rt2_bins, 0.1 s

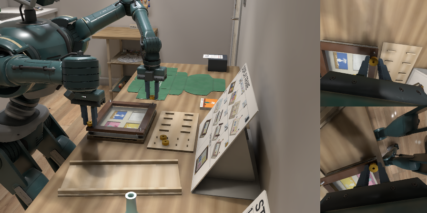R 235 -61 66, 0 0 -100, -99 13 0, 24. L 418 164 92, 0 0 -100, 100 -9 0, 25. Base. Camera 660 -1060 588, -16 90 -40, 99 17 0

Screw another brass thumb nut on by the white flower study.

0 128 128 128 128 128 128 227 128 129 127 128 128 128 227 128 128 128
